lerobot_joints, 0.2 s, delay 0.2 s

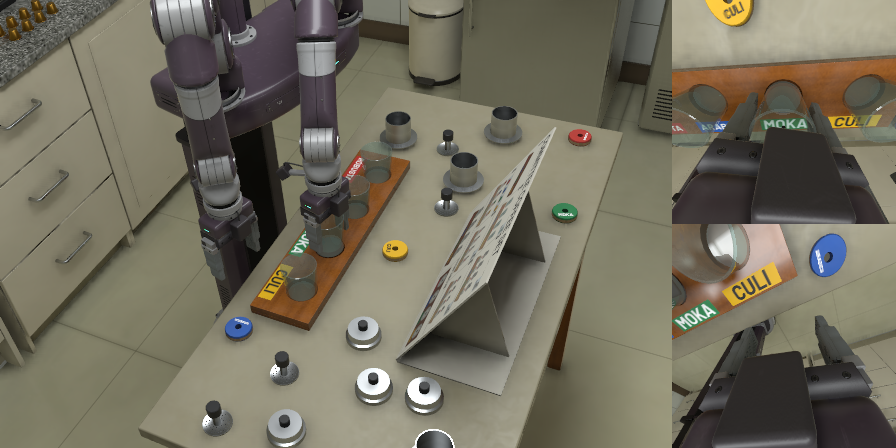R joints 43 26 37 119 -2 -2 -40, 246 -360 92, 0 0 -100, -1 -100 0, 84. L joints -54 53 23 73 0 30 54, 328 -183 61, 0 0 -100, 0 -100 0, 71. Torso joints 831. Base. Camera 1124 -1021 1137, -50 54 -67, 77 63 -7
{"right_j1.pos": 42.5, "right_j2.pos": 26.1, "right_j3.pos": 37.0, "right_j4.pos": 119.2, "right_j5.pos": -2.0, "right_j6.pos": -2.3, "right_j7.pos": -40.0, "right_grip.pos": 89, "left_j1.pos": -54.1, "left_j2.pos": 53.5, "left_j3.pos": 23.2, "left_j4.pos": 73.1, "left_j5.pos": 0.1, "left_j6.pos": 30.2, "left_j7.pos": 53.9, "left_grip.pos": 75, "t1.pos": 831.3, "forward.pos": 0.0, "left.pos": 0.0, "turn_left.pos": 0.0}

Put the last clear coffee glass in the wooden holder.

{"right_j1.pos": 42.5, "right_j2.pos": 26.1, "right_j3.pos": 37.0, "right_j4.pos": 119.2, "right_j5.pos": -2.0, "right_j6.pos": -2.4, "right_j7.pos": -40.0, "right_grip.pos": 89, "left_j1.pos": -54.1, "left_j2.pos": 55.7, "left_j3.pos": 23.4, "left_j4.pos": 71.7, "left_j5.pos": 0.2, "left_j6.pos": 29.2, "left_j7.pos": 53.7, "left_grip.pos": 62, "t1.pos": 831.4, "forward.pos": 0.0, "left.pos": 0.0, "turn_left.pos": 0.0}
